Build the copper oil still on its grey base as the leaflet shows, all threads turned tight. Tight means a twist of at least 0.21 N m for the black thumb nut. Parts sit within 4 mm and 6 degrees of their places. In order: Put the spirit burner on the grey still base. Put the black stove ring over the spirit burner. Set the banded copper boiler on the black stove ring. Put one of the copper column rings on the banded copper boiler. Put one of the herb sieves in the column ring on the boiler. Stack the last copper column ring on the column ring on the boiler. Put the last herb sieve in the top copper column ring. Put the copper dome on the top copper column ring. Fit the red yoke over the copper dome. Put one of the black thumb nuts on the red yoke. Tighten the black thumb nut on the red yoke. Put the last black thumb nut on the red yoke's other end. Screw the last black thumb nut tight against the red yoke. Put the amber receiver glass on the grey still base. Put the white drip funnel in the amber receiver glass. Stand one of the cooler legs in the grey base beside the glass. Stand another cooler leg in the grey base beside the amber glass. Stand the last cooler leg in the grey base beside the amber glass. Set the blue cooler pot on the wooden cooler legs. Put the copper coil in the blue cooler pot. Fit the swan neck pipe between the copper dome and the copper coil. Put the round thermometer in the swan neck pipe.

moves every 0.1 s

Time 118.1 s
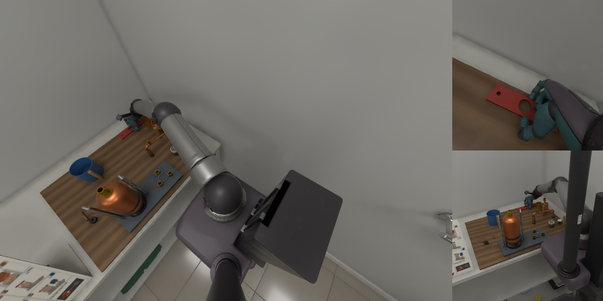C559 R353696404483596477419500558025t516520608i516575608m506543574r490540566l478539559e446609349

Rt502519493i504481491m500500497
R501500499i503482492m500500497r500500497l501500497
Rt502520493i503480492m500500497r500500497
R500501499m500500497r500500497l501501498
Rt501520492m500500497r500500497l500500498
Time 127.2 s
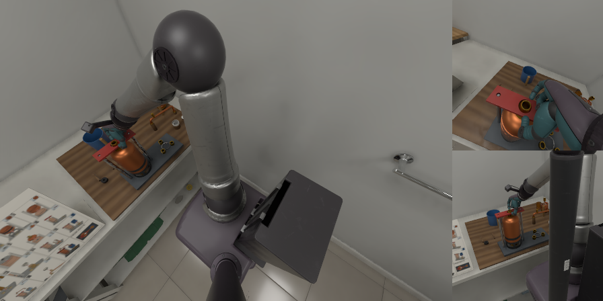C559 R390634335479594472420500560024t515521607i516574608m506545563r490543556l478542550e488532305

R501505500
R501506500500499500500
R501507500
R502507500
R502507500
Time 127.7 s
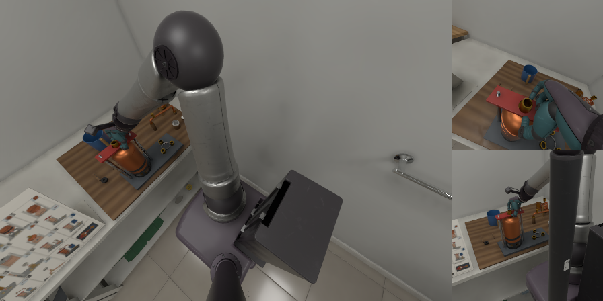C559 R390637335479594472420500559024t515521607i516574608m506545563r490543556l478542550e487533308

R501507500
R501506500
hold
R501499500
hold
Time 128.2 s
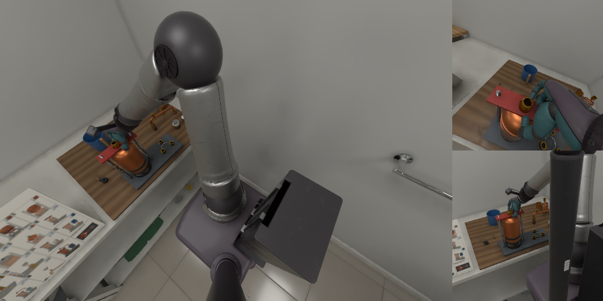C559 R390638335479594473420499559024t516521607i516574608m506545563r490543556l478542550e486533309

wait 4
Rt501513496i502487496
Rt500502500i500498500
Rt500498500i500502500
Rt499496500i499504500
Rt498493502i499506503m500499502r500499501l500499501
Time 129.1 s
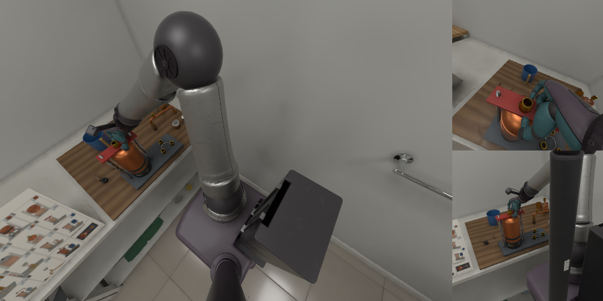C559 R390638335479594472420500559028t515518607i516576608m506545563r490543556l478542550e486533309

Rt499494502i499505502m500499505r500500503l501497503
Rt501497501i500502501m500500506r500499504l500499504
Rt501500500m500500506r500497504l500499503
Rm500500505r500498505l500499506
R502499499i500499500m500499505r500500504
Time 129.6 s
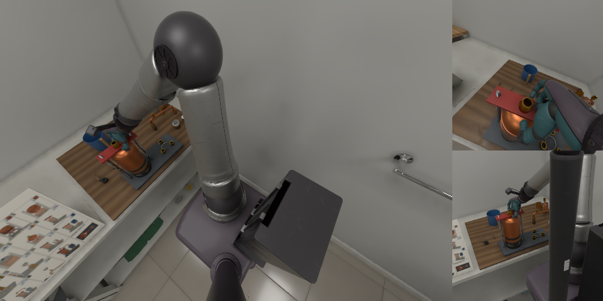C559 R390638335479594472420500559034t515513609i516581610m506544571r490540562l478539556e486533309

R502491499r500501503l501500504
R502472500r500500502l501500502
R501460500
R501464500r500499501
hold
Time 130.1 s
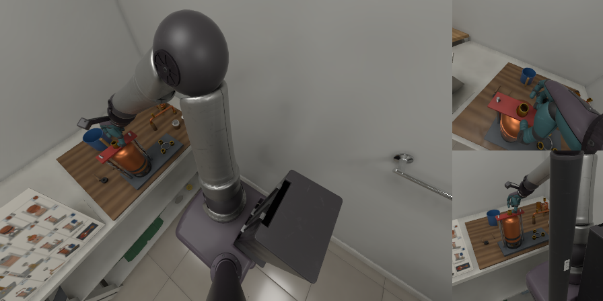C559 R390629335479594472420500560033t515514609i515580610m506544574r490540565l479539560e489531302

R501492500
hold
hold
hold
Rt501499502i500502503m500500502
Rt502494510i501509511m499502518
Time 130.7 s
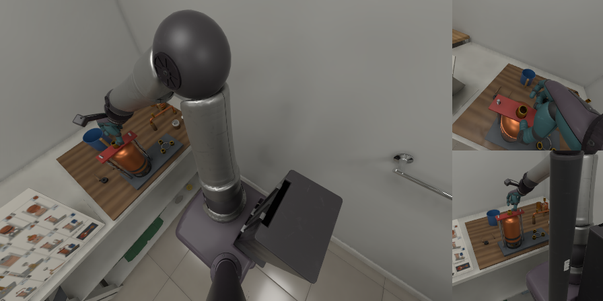C559 R390627335479594472420500559035t516513610i515582613m506543576r490540566l479539560e489530301

Rt503485514i502519514m498518539
Rt499479511i504518510m499551545
Rt500482504i506511503m501554530
Rt499490500i506505500m502535510
Rt499496499i504503499m501519500
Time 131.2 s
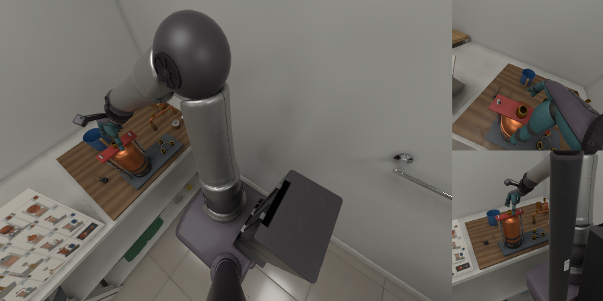C559 R390627335479594472420500559096t516488623i523604625m506598626r490540566l479539560e489530301

hold
R500499499t499504501i501497500m500497499
R488496495500505499500t499511501i500485501m500489500
R472492489500510498500t500515501i500485501m500488500e481500491
R456490482500515498500t500512500i500488500m500488500e470502487
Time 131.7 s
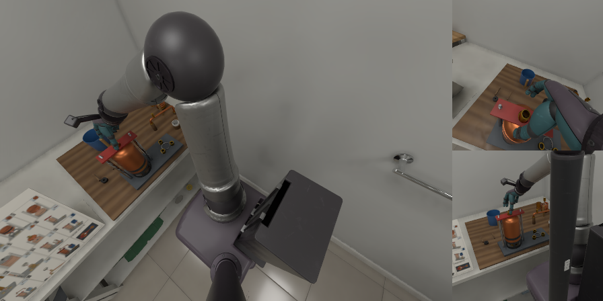C559 R385626333479594473423501564075t515501625i524590626m506593625r490540566l479539560e487530299

R447491479500518498500t500511500i500489500m500488500e463504487
R444495478499519498500t500513500i500488500m500488500
R441505477499521498500t500505500i500499500m500499500
R440517476499522498500t499500500i500499500m500499500
R440532476499524497500t500503500i500497500m500495500
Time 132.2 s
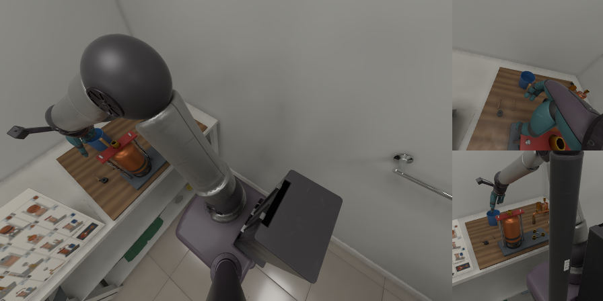C559 R363627325476594477442505582056t515511625i524581626m506582625r490540566l479539560e469533294

R442545476499525497500m500495500
R451558479499526497500m500496500
R462568483499526498500t500508499i500496499m500496499l500500499
R475575488498524498500t500501500i500499500m500499500l499500500
R487579493498520499500t499500500
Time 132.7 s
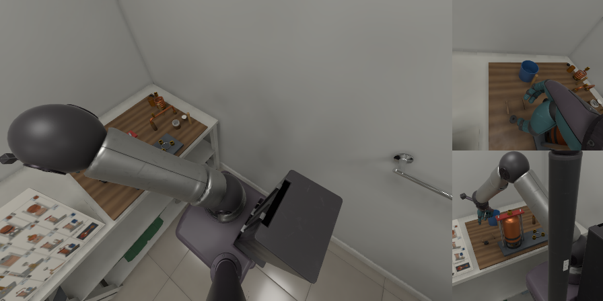C559 R346651319474595483472509596043t515518624i524576625m506576625r490540566l478539559e442548281

R494581497499513500500t500498500
R499580499l501500500
R501572500500503500500
R502560500
R502541500e482528496
